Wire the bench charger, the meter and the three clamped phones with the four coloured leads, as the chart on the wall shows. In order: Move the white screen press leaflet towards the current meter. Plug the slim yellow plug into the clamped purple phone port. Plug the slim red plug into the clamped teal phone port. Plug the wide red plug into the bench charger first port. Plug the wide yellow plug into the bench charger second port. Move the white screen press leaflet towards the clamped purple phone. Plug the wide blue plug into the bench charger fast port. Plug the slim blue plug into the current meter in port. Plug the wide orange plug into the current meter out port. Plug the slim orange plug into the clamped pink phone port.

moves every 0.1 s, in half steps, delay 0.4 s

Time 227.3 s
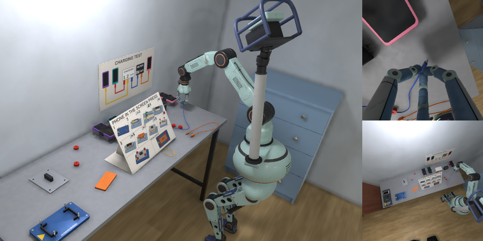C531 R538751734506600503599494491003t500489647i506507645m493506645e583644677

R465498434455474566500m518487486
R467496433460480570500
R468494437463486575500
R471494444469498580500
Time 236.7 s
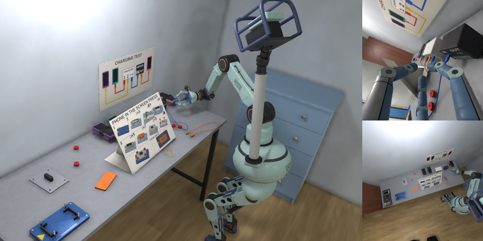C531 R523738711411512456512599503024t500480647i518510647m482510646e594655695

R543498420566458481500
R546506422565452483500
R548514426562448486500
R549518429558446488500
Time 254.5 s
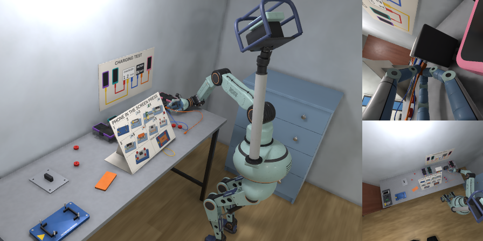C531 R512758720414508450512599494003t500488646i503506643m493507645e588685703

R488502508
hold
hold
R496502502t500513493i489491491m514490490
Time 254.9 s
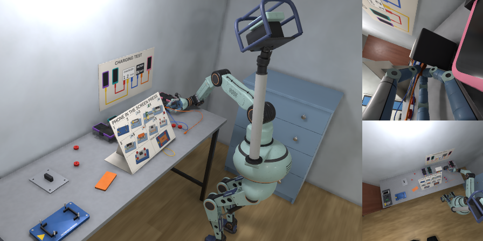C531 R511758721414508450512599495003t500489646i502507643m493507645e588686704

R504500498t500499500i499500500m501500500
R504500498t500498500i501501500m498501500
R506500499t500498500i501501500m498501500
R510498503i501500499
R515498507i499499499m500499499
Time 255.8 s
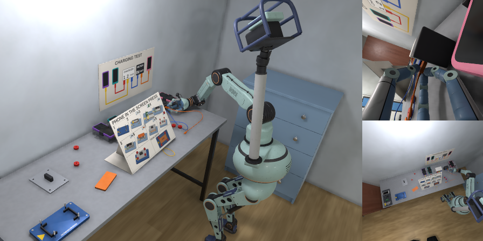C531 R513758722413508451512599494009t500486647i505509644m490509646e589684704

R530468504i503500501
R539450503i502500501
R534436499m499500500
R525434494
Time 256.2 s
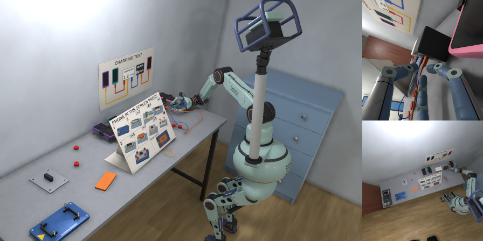C531 R519755724413508451512599495022t500481647i515510646m484510646e592681705

R516450492
R511468493
hold
R502496501
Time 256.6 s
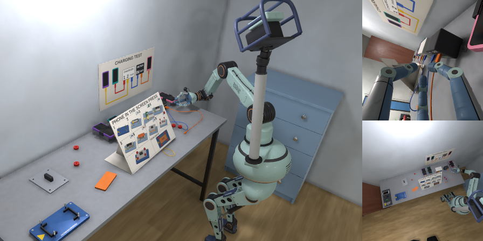C531 R526742723413508452512599495024t500480647i517510647m483510646e597668703

hold
hold
R498502486508494496500
R499506469519486489500
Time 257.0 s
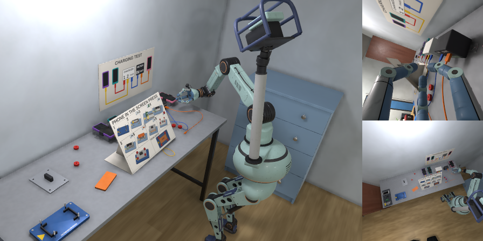C531 R527738722413508451512599494024t500480647i517510647m483510646e598664702

R503510448536474480500
R509514433553464475500
R522514436561456477500
R533512442564452477500
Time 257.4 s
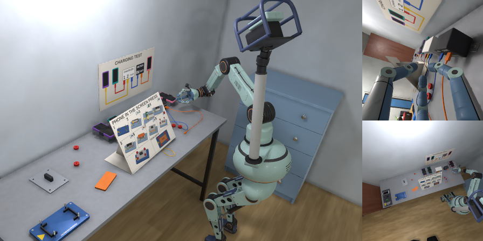C531 R527739719416515448516599502024t500480647i517510647m483510646e597662701

R541514451566448478500
R544514458563444481500
R544514461561440484500
R545512462557438486500
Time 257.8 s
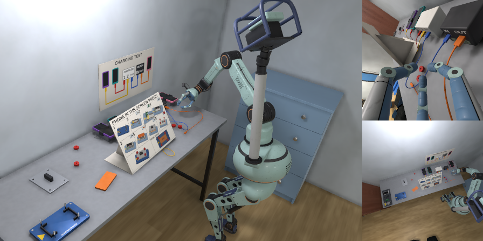C531 R532743705439552440524584549024t500480647i517510647m483510646e595646689

R544512464554434489500
R541510464551432490500
R537508463547428492500
R533506465542426495500
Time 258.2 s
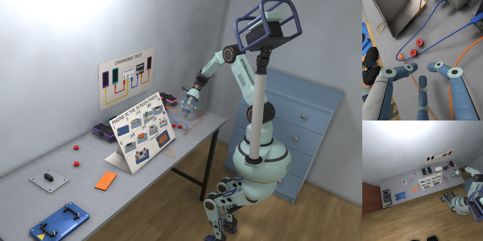C531 R543747697471583452502550586024t500480647i517510647m483510646e595634675

R525504466540426498500
R518504468536426500500
R508518473530436501500
R503536480522452502500
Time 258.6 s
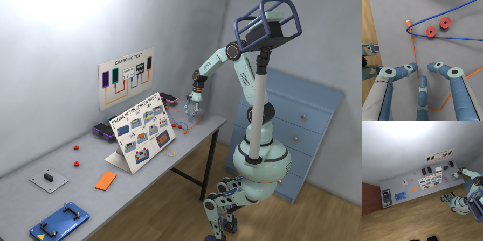C531 R552750690495597476455519587024t500480647i517510647m483510646e596625662

R502542488512472502500
R501536496
R500520500
hold
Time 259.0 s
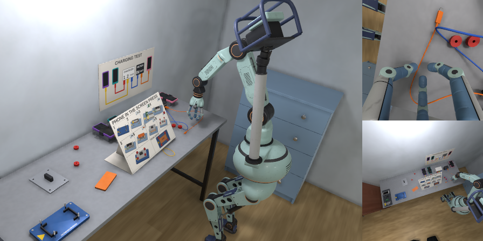C531 R554753685500600497421502562024t500480647i517510647m483510646e597621655

hold
hold
R499510502
R498520503
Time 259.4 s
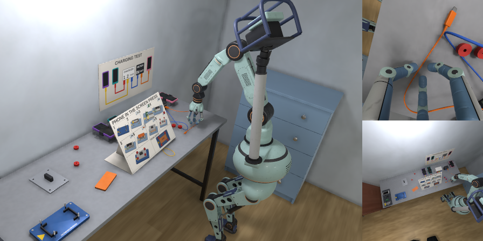C531 R555759684500600500417500555024t500480647i517510647m483510646e593624656

R498524503
R498522503
R499512502
hold
hold
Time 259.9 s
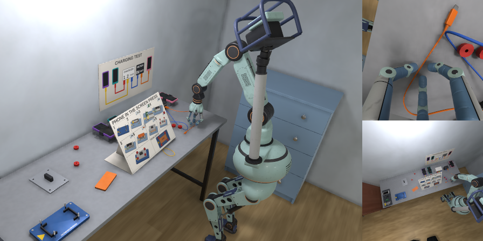C531 R554762684500600500417500555024t500480647i517510647m483510646e591626657

R500502500
R500508500
R500512500
R501510498
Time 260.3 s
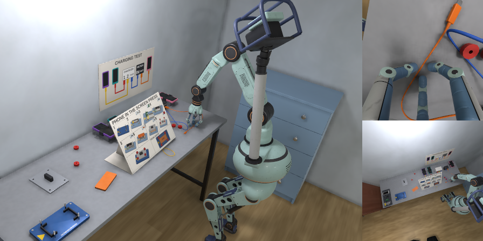C531 R554764685500600500417500555024t500480647i517510647m483510646e590627658

R500500500
hold
hold
hold
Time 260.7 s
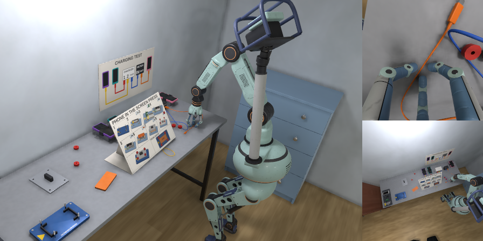C531 R554765685500600500417500555024t500480646i517510646m483510646e589627659

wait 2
R500500500500498500500t500502500i499499500m501499500
Rt500505500i496497500m503498500
hold
Rt500505500i496497500m503498500
Rt500505500i496498500m503498500
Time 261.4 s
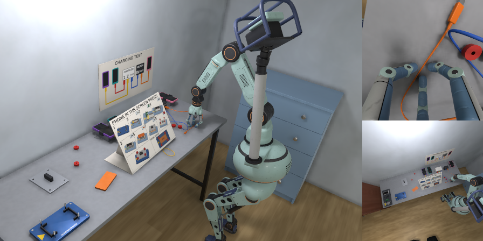C531 R554765685500600500417500555024t500480647i517510646m483510646e589627659

Rt500505500i496498500m503498500
Rt500505500i496498500m504498500
Rt500505500i495497500m504498500
Rt500505500m504498500
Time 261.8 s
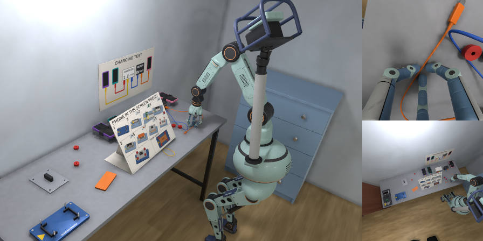C531 R554765685500600500416500555013t500487647i512507647m486508646e589627659

Rt500505500i495497500m504497500
R500502500501500498500t500505500i495497500m504497500
Rt500506499i495497499m504497500
Ri494496499m505497500
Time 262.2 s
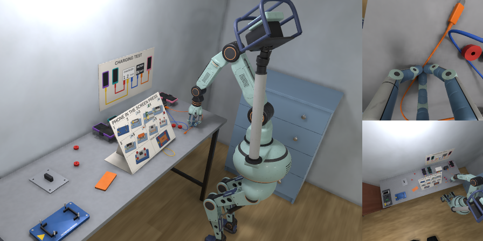C531 R554765685500600500416500555002t500493647i508505647m491506646e590627659

R502502501i494496498m506496499
R505498504m507496498
R511496509500502500500t500507497i492496496m506496496
R524496521500504500500t500511495i487493493m511493493
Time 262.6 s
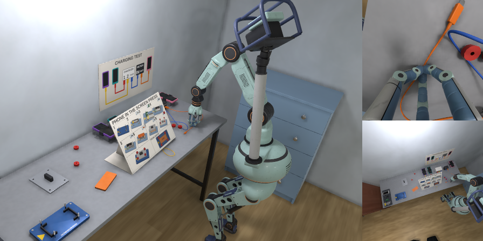C531 R554765685500600500416500555000t500495648i507504648m493504648e589627658

R538498533500506500500t500512494i486492491m512492492
R546500539500508500500
R549500538500508500500
R551498538500506500500
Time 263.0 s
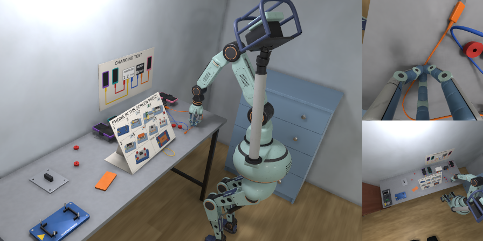C531 R557764687500600500417500556000t500495649i506504649m494505649e591626659

R550498534500506500500
R539500525501506498500
R525500517501504498500
R514500508
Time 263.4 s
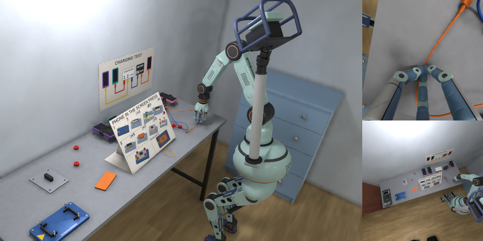C531 R567764695500600500420500560000t500495648i506504649m494505648e596626663

Rt500501498i497498498m503497498
Rt500500498i498498498m502498498
hold
Rt500503498i496498497m504497497
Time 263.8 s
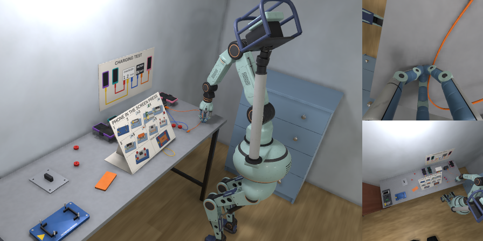C531 R574764699500600500422500563000t500495648i506505649m494505648e598625665

R500502500t500502499i497499498m503498498
R500506500500502500500t500495499i503502498m497502499
Rt500488499i509505499m491505499
Rt500488499i510506499m490506499
hold
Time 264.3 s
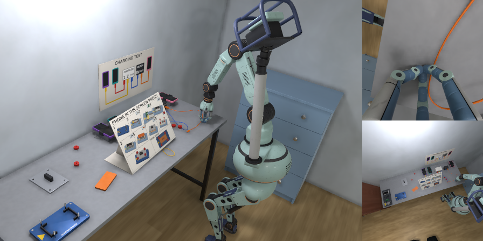C531 R574764699500600500422500563000t500493648i507504648m493504648e598625665

Ri504502500m496502500
R500496500
R500488500
R500478500
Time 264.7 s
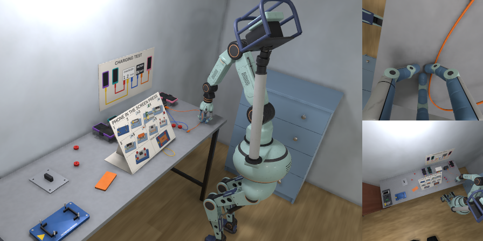C531 R574765699500600500423500564019t500482646i515509647m486509646e598626665

R500468500
R500462500
R500464500
R500476500
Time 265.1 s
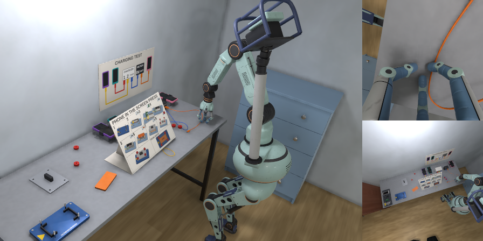C531 R574763699500600500423500563024t500480646i517510647m483510647e599624663

hold
hold
R498502499
R489502491500496500500
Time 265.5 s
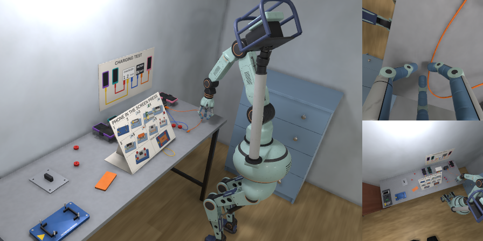C531 R574755699500600501423500563024t500480646i517510647m483510647e603620659

R473506479500490500500
R451510459500488500500
R438514440500490500500
R437518435
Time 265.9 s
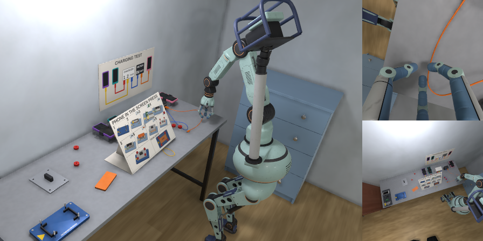C531 R573755699500600500423500563024t500480646i517510647m483510647e603620659

R446522442
R464526461
R481530479
R492526491
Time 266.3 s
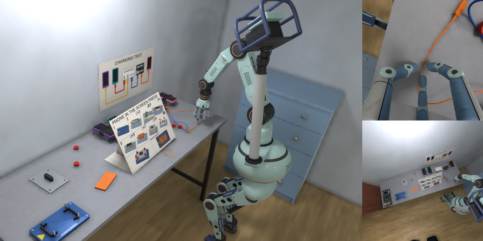C531 R562757689501600501418500557024t500480646i517510647m483510647e596622656

R497518495499498502500
R501508496
R507502495500496500500
R517500491500490500500
